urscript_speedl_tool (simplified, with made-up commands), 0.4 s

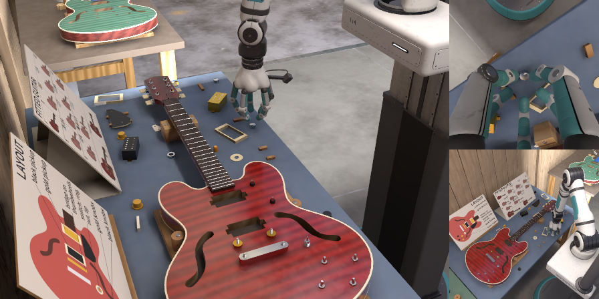R 58 750 1290, 0 100 0, -91 0 -41, 38, tips 0 -27 146, 25 -8 146, 16 22 146, -16 22 146, -25 -8 147. Base. Camera 802, -2 56 83, 100 3 0

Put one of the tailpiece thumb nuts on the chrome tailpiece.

speedl(in_tool([0.002, 0.000, 0.062, 0.00, 0.00, 0.01]), a=5)
rq_move(208)
set_thumb([0.000, 0.010, -0.002])
set_index([-0.012, 0.005, -0.004])
set_middle([-0.006, -0.010, -0.004])
set_ring([0.007, -0.009, -0.004])
set_little([0.010, 0.004, -0.003])
set_base([0.000, 0.000, 0.000])
